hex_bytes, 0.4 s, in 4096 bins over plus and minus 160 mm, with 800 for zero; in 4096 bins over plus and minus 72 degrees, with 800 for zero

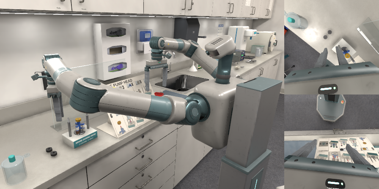R 86 380 1208, 0 100 0, -78 0 -62, 128. L -388 432 895, 0 100 -1, -17 1 99, 36. Base. Camera 615, 0 34 94, 100 0 0

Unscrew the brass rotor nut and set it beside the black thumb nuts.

80080080080080080000065AB017B67FF7FBC27B81800800800
